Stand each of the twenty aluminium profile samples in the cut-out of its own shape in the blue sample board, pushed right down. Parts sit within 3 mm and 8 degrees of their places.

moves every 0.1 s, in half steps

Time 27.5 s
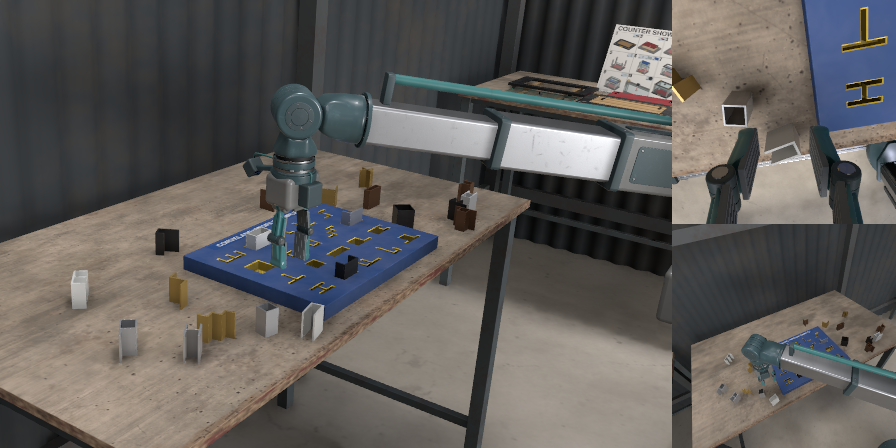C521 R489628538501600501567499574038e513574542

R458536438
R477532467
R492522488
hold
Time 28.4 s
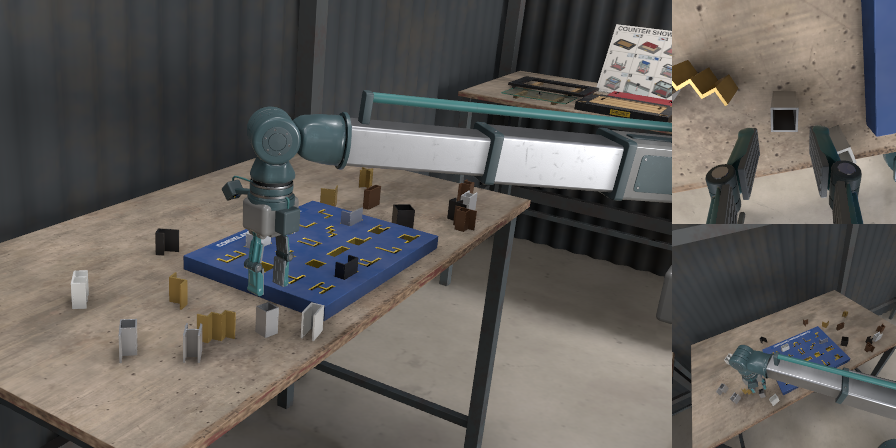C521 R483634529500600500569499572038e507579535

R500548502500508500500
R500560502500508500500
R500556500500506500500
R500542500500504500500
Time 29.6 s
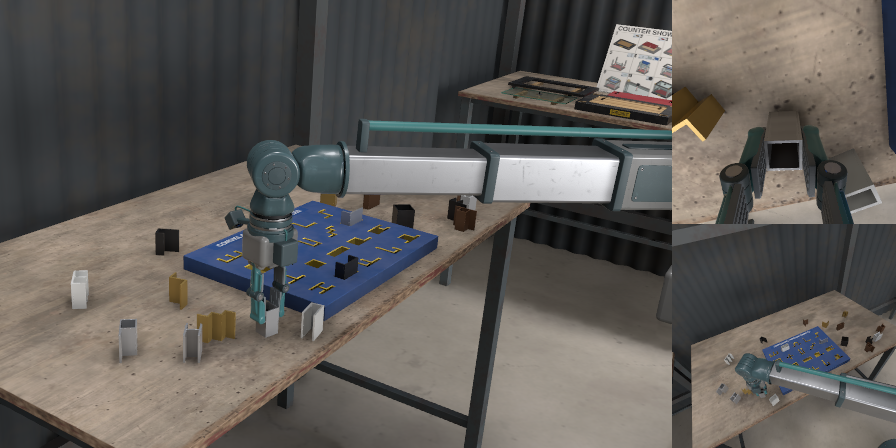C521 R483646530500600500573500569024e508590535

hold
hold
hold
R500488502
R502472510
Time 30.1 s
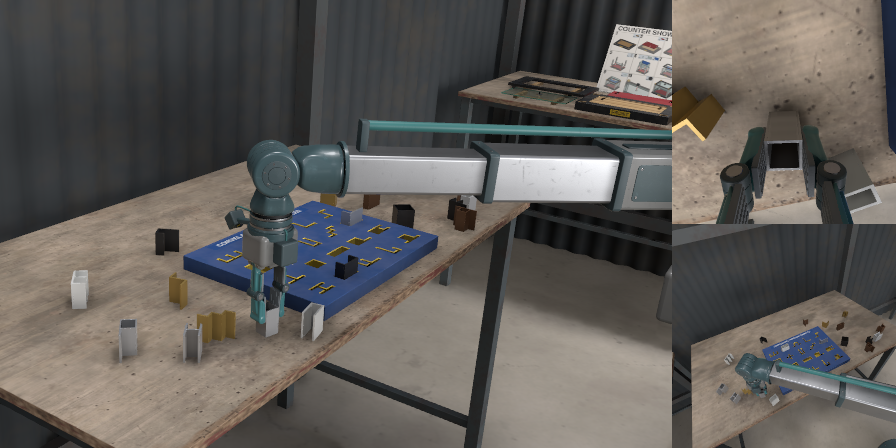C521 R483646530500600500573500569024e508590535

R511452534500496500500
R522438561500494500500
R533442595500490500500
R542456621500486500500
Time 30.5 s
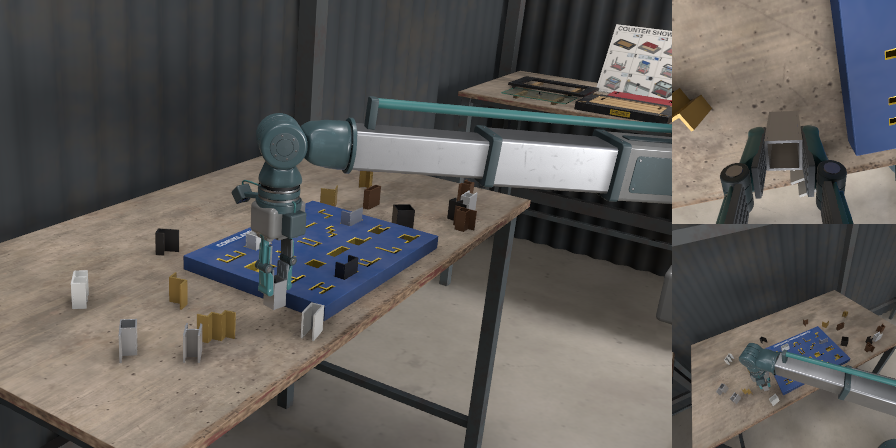C521 R486636539500600500571500571024e511581544

R545474636500482500500
R547486640500480500500
R549494640502480500500
R547502634502482498500
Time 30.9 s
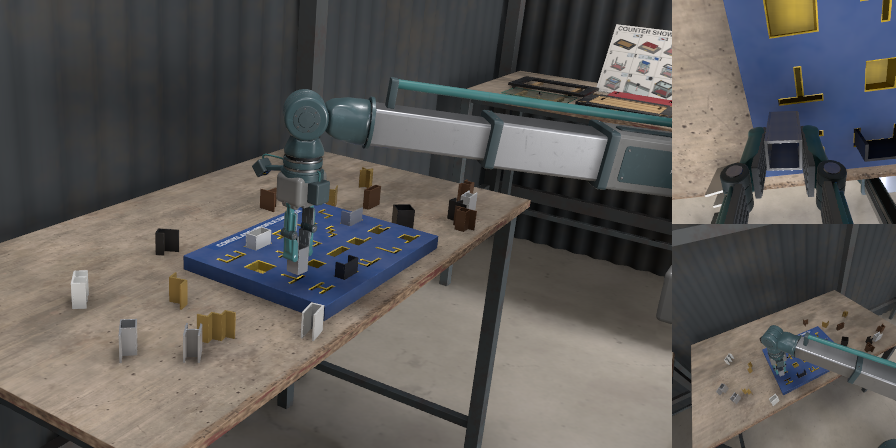C521 R494633563500600499562501579024e519578565

R540510619502486498500
R531518595500490500500
R520524561500494500500
R511524534502496500500
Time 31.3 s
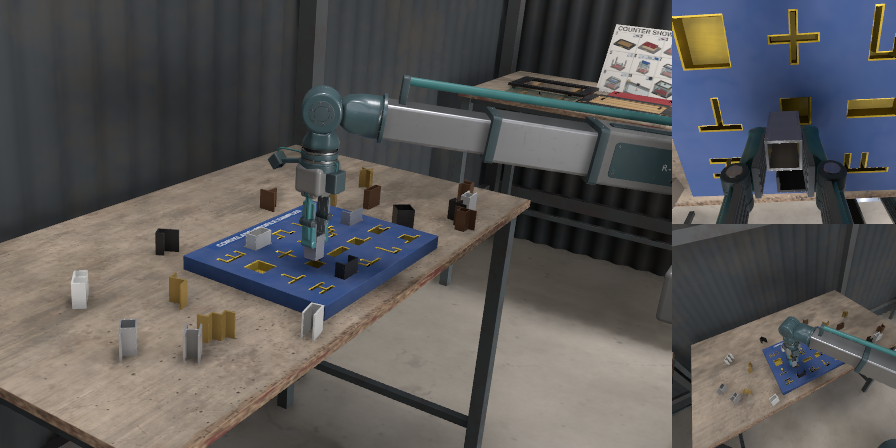C521 R500635582500600499556501583024e525581581

R505516514
hold
hold
hold
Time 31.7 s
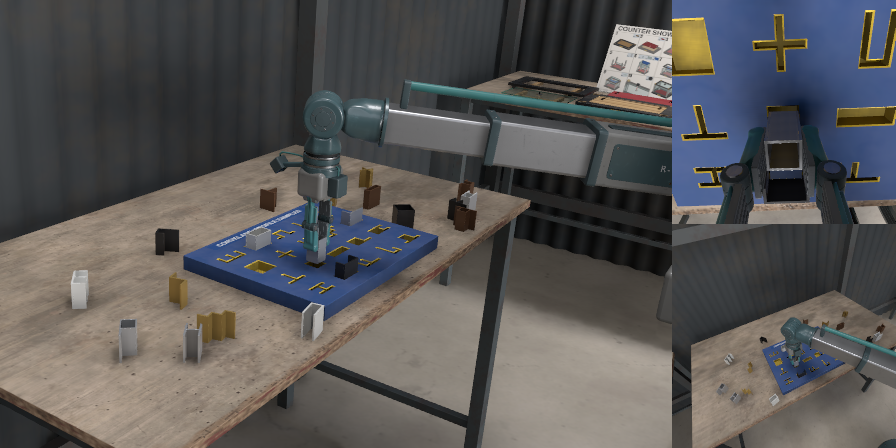C521 R501638583500600500555499583024e526582582

R500500500
hold
R500506500
R500512500498500500500
R500522500
R500528500
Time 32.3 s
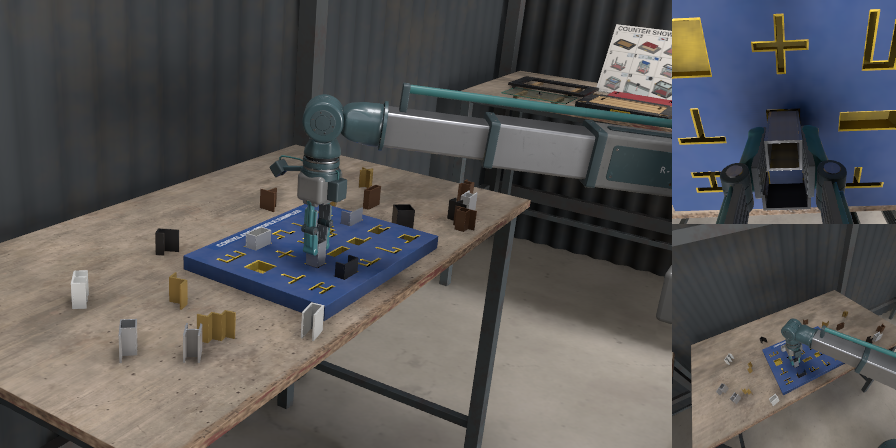C521 R501640583500600500555500583024e526584583

R500530498
R500526498
hold
R500506500
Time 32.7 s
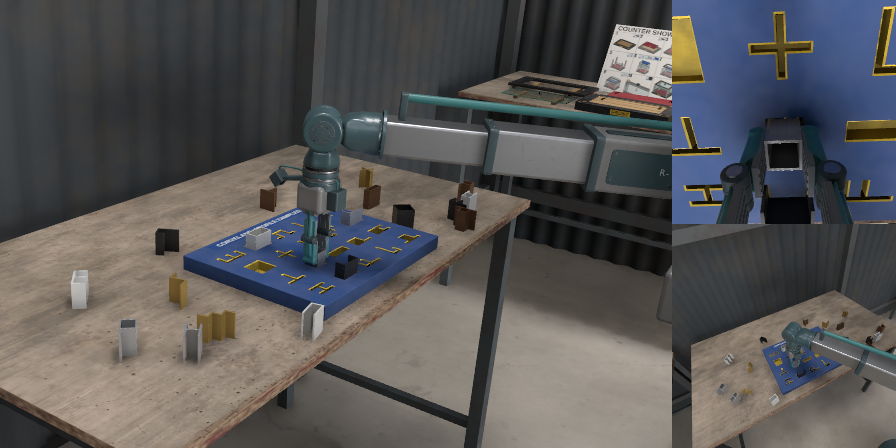C521 R501644583500600500555500583024e526588583

hold
hold
R500502500500500500510
hold
hold
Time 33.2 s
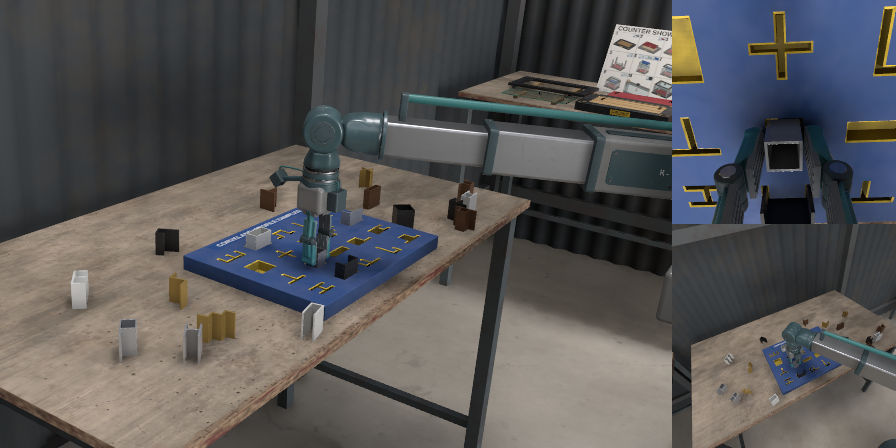C521 R501644583500600500555500583034e526588583

hold
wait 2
R500486500
R500466500
R500430500
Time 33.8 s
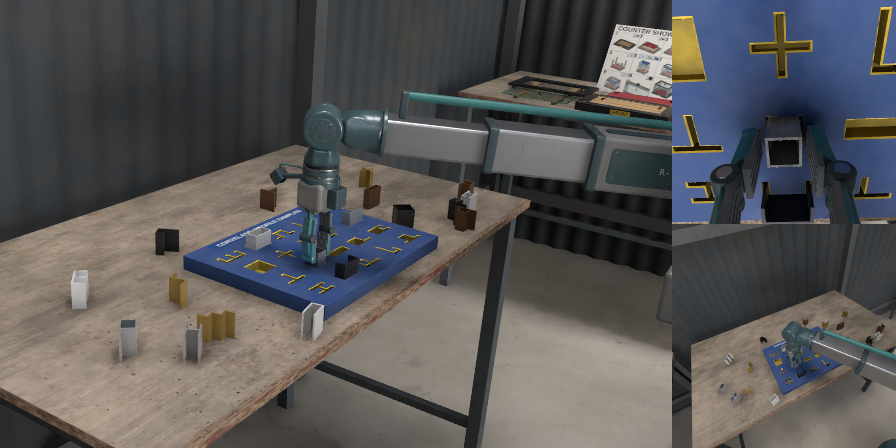C521 R501643583500600500555500583034e526586583

R496406494502502500500
R476414457502512500500
R451440416500522500503
R432470382500534500500
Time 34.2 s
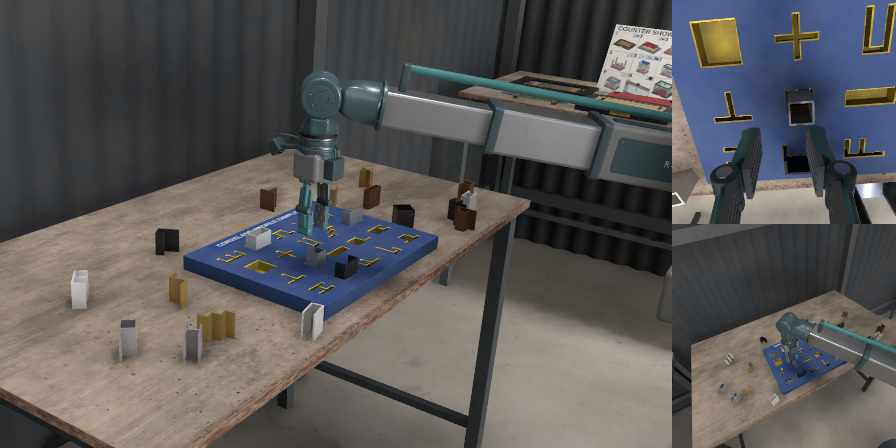C521 R497627577500600500560500580034e522574577

R423488371500542498500
R423498367500550500500
R423500367500554500500
R425502367500556500500
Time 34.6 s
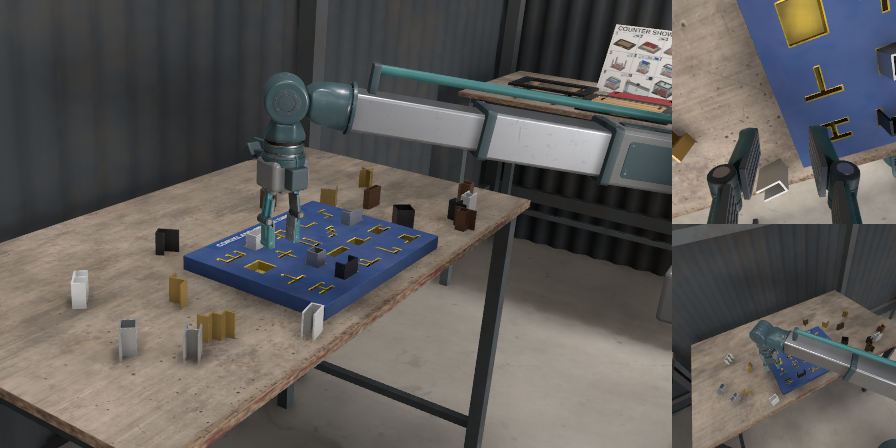C521 R484626554500600501580499560037e509572556

R425500369498558500500
R423500369498556502500
R423500369500554502500
R425502367500548500500
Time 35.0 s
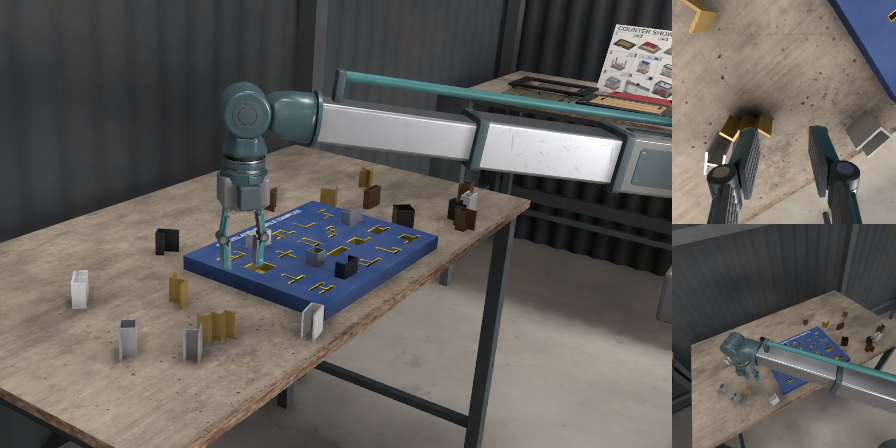C521 R471626530500600500596500529037e495572535

R427508373500544500500
R438520392498534500500
R451532416498524502500
R470538449
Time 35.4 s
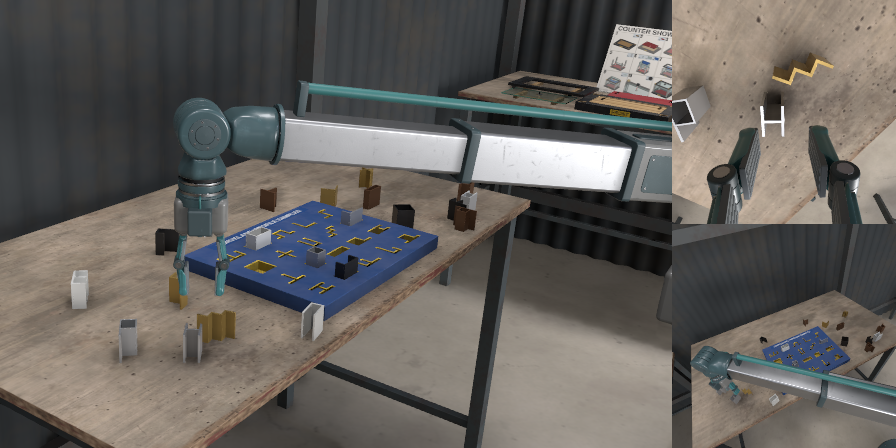C521 R460628512501600500600499508037e483574517

R487534474
R498522494500502500500
hold
hold
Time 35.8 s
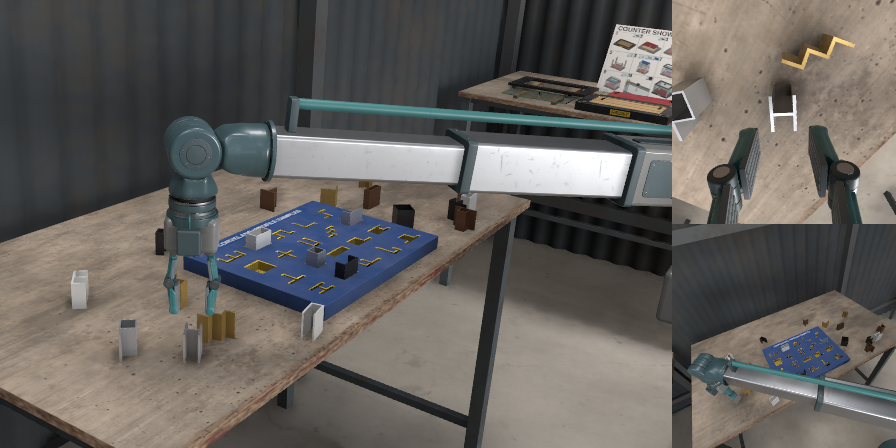C521 R458633507500600500600500504037e482579514

hold
R498512504
R498526508500498500500
R498548510
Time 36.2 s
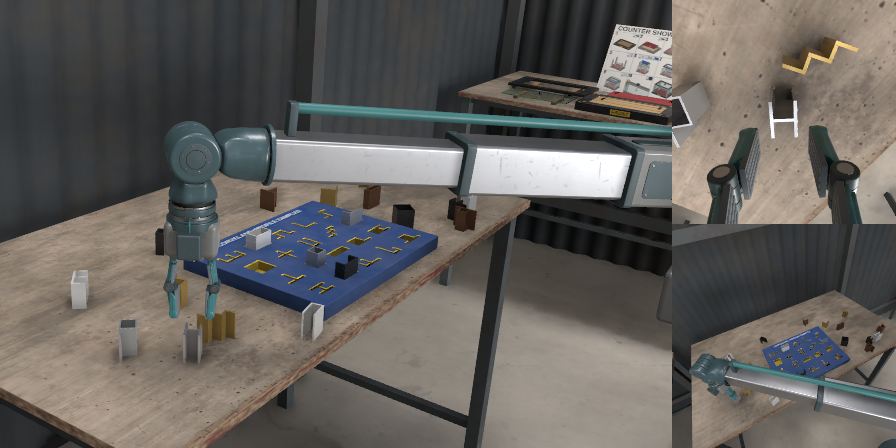C521 R458636508500600500600500505037e481580515

R500560508500498500500
R500556504
R500542502
R500524500
